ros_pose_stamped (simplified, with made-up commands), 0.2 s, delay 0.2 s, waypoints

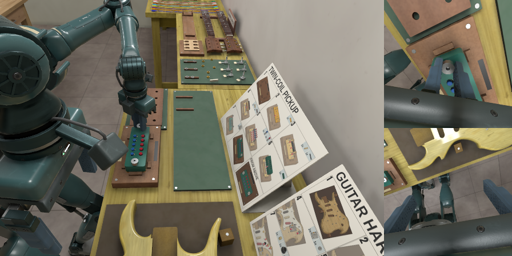R 364 -219 1163, 0 0 -100, 0 -100 0, 110. L 338 200 920, 0 0 -100, 86 -50 0, 19. Base. Camera 525 -386 1471, -2 73 -68, 100 7 5
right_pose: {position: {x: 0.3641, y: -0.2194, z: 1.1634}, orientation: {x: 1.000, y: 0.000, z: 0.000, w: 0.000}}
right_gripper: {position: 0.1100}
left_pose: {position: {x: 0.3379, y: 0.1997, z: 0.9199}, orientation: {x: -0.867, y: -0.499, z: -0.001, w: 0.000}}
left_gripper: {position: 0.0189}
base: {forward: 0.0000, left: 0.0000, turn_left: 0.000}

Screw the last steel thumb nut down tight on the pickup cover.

right_pose: {position: {x: 0.3644, y: -0.2199, z: 1.1630}, orientation: {x: 1.000, y: 0.000, z: 0.000, w: 0.000}}
left_pose: {position: {x: 0.3376, y: 0.1985, z: 0.9196}, orientation: {x: -0.998, y: -0.060, z: 0.002, w: 0.002}}
left_gripper: {position: 0.0135}
base: {forward: -0.0001, left: 0.0001, turn_left: 0.000}
